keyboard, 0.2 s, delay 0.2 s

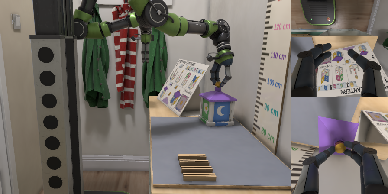R 339 193 1131, -6 99 15, -39 -16 91, 18, tips 0 -18 144, 12 19 146, -12 17 145. L 5 115 1420, 1 100 0, 10 0 99, 41, tips 0 30 145, 12 -28 147, -12 -28 146. Base. Camera 395, 0 23 97, 100 -1 0

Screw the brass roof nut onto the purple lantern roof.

R> a2 s1 e23 x15 L> x1
